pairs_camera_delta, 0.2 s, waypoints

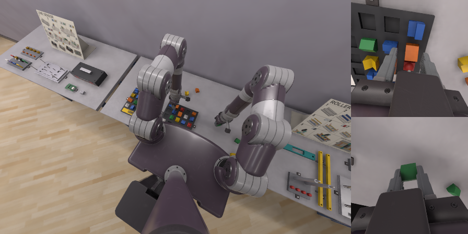R 311 47 844, 1 36 93, 99 -16 5, 29. L 1 -95 913, 0 35 94, 45 -84 31, 48. Base. Camera 888, 0 -36 -93

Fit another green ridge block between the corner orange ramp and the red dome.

R: position x=-47 y=-26 z=+10 rotation rx=+0.5 ry=+2.1 rz=+6.7 grip=-12 | L: position x=-23 y=+5 z=-4 rotation rx=-0.1 ry=+1.3 rz=+4.2 | base forward=+0 left=+0 turn_left=+0.0
